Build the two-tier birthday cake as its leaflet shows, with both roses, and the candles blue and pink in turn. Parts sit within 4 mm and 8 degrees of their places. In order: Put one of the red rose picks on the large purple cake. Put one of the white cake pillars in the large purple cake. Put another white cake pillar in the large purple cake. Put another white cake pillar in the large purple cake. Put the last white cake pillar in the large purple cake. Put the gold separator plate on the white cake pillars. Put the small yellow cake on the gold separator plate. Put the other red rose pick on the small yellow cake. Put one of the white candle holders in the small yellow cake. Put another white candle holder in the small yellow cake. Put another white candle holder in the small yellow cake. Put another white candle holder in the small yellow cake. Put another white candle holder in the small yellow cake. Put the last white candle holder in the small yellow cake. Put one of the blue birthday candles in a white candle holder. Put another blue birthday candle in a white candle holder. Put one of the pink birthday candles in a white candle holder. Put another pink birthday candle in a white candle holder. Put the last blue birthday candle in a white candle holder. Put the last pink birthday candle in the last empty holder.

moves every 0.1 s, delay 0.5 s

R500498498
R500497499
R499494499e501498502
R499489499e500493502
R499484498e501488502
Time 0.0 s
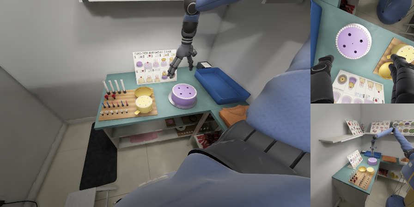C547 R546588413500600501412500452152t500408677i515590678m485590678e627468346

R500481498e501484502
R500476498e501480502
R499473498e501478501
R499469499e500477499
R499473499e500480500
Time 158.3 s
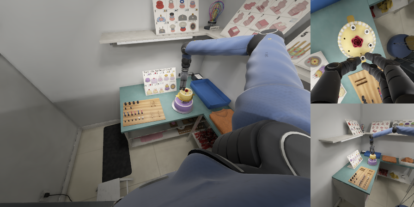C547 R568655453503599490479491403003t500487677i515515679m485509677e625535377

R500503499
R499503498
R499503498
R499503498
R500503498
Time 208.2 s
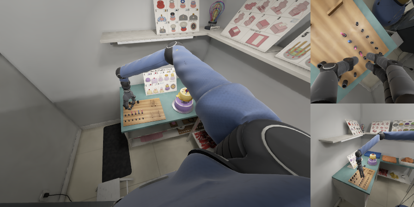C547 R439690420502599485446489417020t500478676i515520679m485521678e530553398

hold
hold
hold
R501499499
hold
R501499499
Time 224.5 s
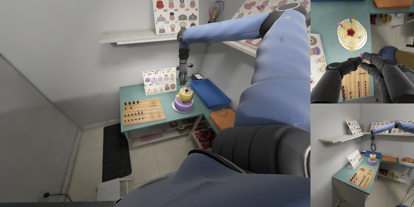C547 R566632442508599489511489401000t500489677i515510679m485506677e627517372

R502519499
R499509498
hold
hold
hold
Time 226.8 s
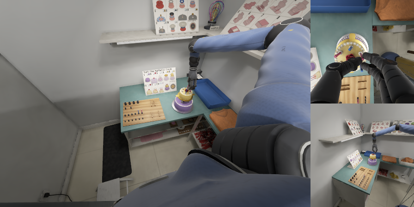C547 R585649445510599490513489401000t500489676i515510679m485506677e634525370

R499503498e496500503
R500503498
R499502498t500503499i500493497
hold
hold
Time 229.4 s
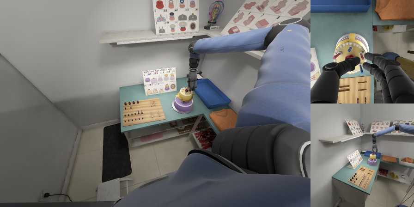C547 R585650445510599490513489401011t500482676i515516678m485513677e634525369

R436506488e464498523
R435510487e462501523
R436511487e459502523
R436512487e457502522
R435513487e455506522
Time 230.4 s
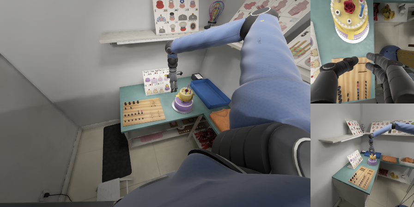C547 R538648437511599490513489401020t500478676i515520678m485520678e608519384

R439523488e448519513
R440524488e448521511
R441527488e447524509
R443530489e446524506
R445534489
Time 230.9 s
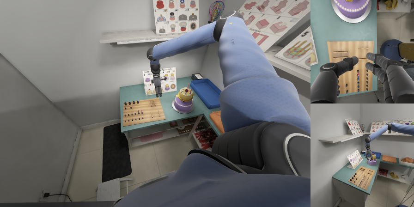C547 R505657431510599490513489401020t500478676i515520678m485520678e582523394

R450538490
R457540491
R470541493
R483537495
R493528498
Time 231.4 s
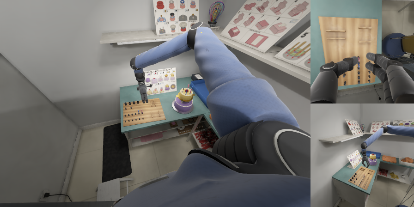C547 R475672426510599490513488401020t500478676i515520678m485520678e554533399

R498519499
R501509499
hold
hold
R499508499t500504500i500495500m500496500e493508499
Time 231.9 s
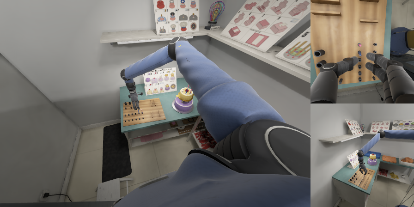C547 R456693422511599489513488402020t500478676i515520678m485520678e533549398

R499517499500500501500t500505500m500495500e492513499
R500519498t500505500i500495500
R500512499t500505500i500494500m500495500
R499505499t500505500i500494500m500495500
Rt500505500i500494500m500495500
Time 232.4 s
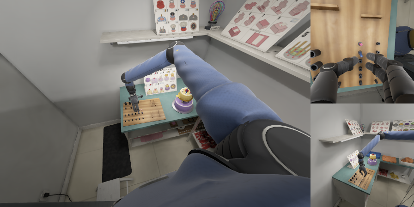C547 R455698422510599490513489401020t500478676i515520678m485520678e532553398

Rt500505500i500494500m500495500
R500498498t500505500m500495500
Rt500501500i500498499m500499500
R500497498t500503498i500496498m500499499
R500490499i500496497
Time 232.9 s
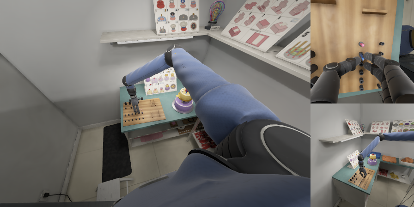C547 R455706422509599490513489401006t500485676i515513678m485514678e530557397

R500479499t500505498i500494498m500497499
R504465501
R511454503
R525448507e528466503
R536448511
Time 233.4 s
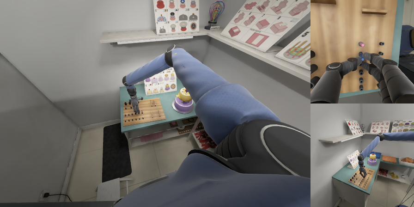C547 R455705422509599490513489401000t500489677i515510679m485509678e531556398

R546452515499501499500
R551458516499502499500
R555462518
R556466518500501499500e544480495
R557469517500502499500e542481493
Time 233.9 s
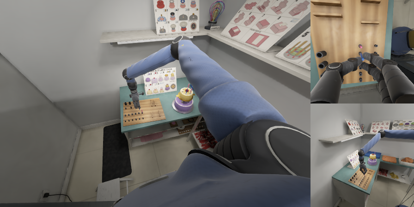C547 R462685424508599491513490401000t500489676i515510679m485506677e545540399

R557471518e543483491
R558474518499502499500e542488490
R559474519e538490490
R561476520500502499500e537491489
R561479519500502499500e536493488
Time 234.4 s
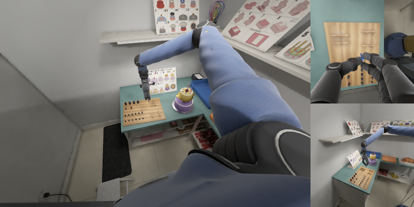C547 R486667433508599490511490401000t500489676i515510679m485506677e565530397

R560480519e533495488
R561481519500501499500e531496488
R561483519500502499500e527498489
R562484519e525499489
R560487519e521502491
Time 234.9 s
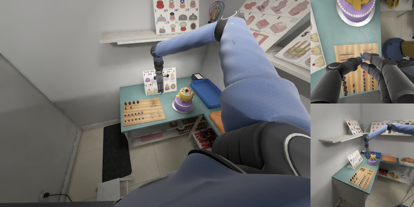C547 R517654443508599490508489401000t500489676i515510679m485506677e589522392

R558490518500501499500e516502493
R549496515e510504496
R539501512e506506498
R522508506
R509512502
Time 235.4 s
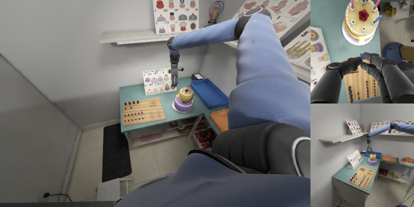C547 R549645454507599489505489401000t500489676i515510679m485506677e607519384

R500508499
hold
hold
hold
hold
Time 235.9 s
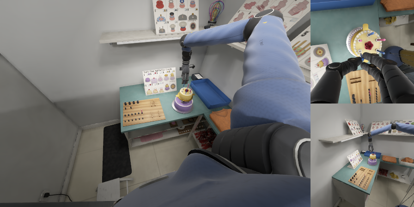C547 R572646462508599489504488401000t500489676i515510679m485506677e613521381

R501500499
R501501499
R500502498
R499501498
R500501498
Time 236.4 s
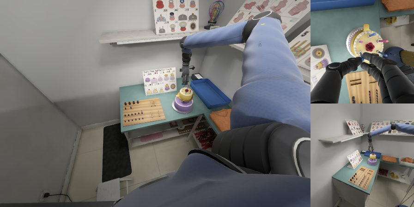C547 R572647462508599489504489401000t500489676i515510679m485506677e614522381

R500501498
R500501498
R499501498
R499501498
R499502498
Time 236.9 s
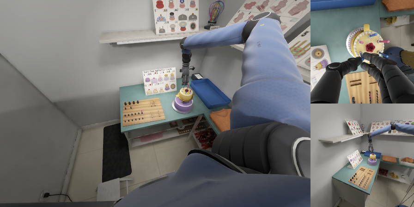C547 R572649462508599489504489401000t500489676i515510679m485506677e613522382

R500503498
R500503498
hold
hold
hold
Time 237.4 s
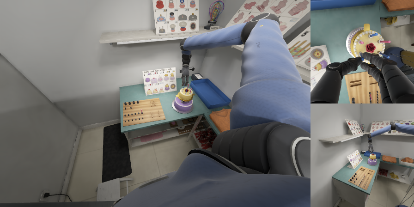C547 R572650462508599489504489401000t500489676i515510679m485506677e613523382

Rt500502500i500497499
Rt500500499i500499500
Rt500498500i500502500m500502500
R499497499t500497500i500503500m500503500
R499496499t500496500i500504500m500505500
R499494498t500492500i500508500m500509501
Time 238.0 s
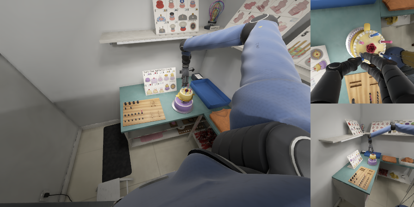C547 R572652462508599489504489401000t500489676i515510679m485506677e613524382

R500487498t500492500i500509499m500511501
R499480498i500507499m500509501
R492476495
R482478492i500501500m500503500e492491502
R466486487e485493506
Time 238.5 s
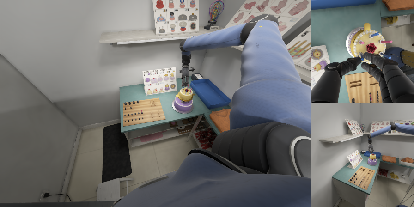C547 R572652462508599489504489401002t500486677i515512679m485509677e613524382

R452496483e480497509
R443505479e475504513
R440509478500501500500e472504514
R438512477e471506514
R439513477500502501500e468508515
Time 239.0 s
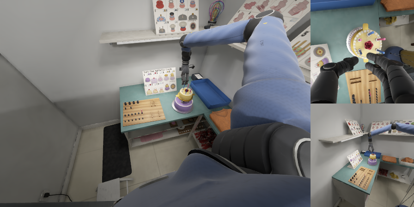C547 R569643461508599489504489401019t500478677i515521678m485520678e614520381

R440515477e466510515
R440517477500502501500e463511515
R440518478
R440520478500502501500
R442522479
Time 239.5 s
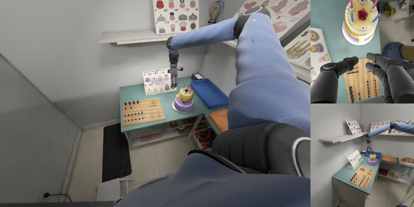C547 R541646452509599490503489401020t500478677i515521678m485520678e602519386

R443524479500502500500e457517512
R443526479e454519511
R444529479500502501500e455521509
R447533480
R449535481501501501500
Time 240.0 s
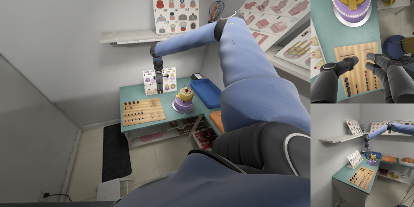C547 R510656441508599489500489401020t500478677i515521678m485520678e584524393

R455540482
R463543486501501501500
R473543489500501501500
R484537493e477528500
R494528497
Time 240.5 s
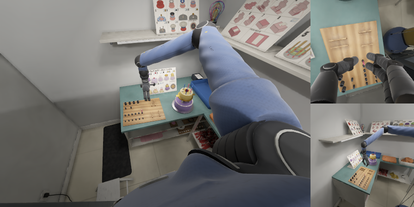C547 R481671431508599489497489401020t500478677i515521678m485520678e560533398

R498518498
R501509498
hold
hold
hold
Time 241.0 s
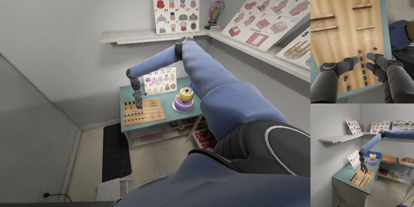C547 R464694424508599488496488401020t500478677i515521678m485520678e541550399

hold
hold
R500499499
R500499500
hold
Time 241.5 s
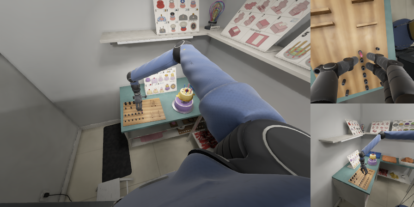C547 R463698424507599489496489401020t500478677i515521678m485520678e541552399

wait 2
R500507497t500505500i500495500m500496500
R500516497
R500518497500500499500t500505500i500494500m500496500
R499512499t500505500i500494500m500495500
R499505499t500505500i500494500
R500501498t500505500i500494500m500495500
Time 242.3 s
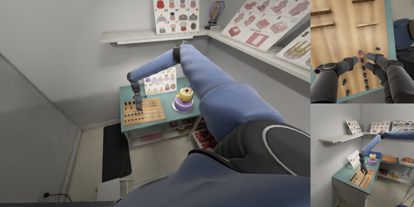C547 R463698425507599489496489401020t500478677i515521678m485520678e541552399

Rt500505500i500494500m500495500
Rt500505500m500495500
Rt500500499i500499499m500495500
R499497499t500503498i500496498m500500499
R499490499t500505498i500494498m500499499
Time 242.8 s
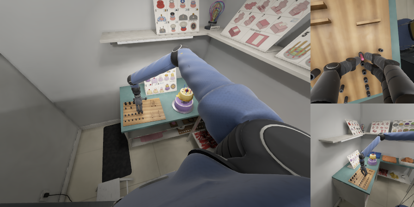C547 R464706424508599488496489401004t500487677i515512678m485514678e539557398

R500479499
R505464500i500495498e509477501
R511453502
R523447505
R534446507
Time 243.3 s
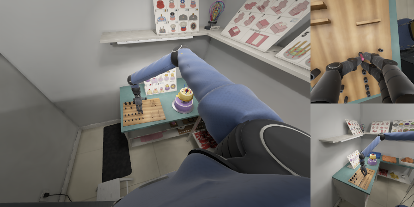C547 R464705424508599489496489401000t500488677i515510679m485508678e539557399

R544450511
R550454513e542473496
R554460513e542476494
R556462514e543478492
R557468513e543483490
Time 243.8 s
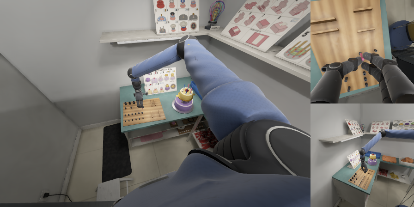C547 R470684426508599489496490401000t500490677i515510679m485508677e553541399

R558468515e544483488
R561472514
R560474515
R561476515
R561477515e534492486
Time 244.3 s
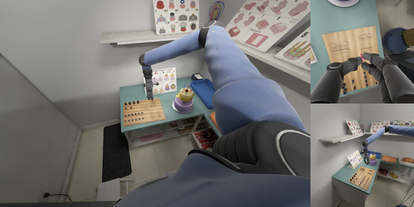C547 R494666432508599489496489401000t500490677i515510679m485508677e573530396

R563479515e533493485
R561481515e530496486
R561485515e529500486
R558488514e524501488
R551495512e518504491
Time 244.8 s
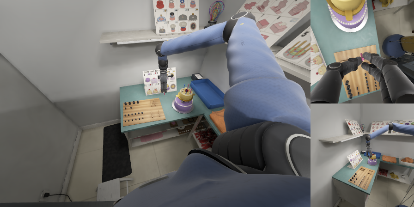C547 R525651441507599489496489401000t500490677i515510679m485508677e598523389

R540500510e511505495
R523508505
R508511501
R501509499
hold
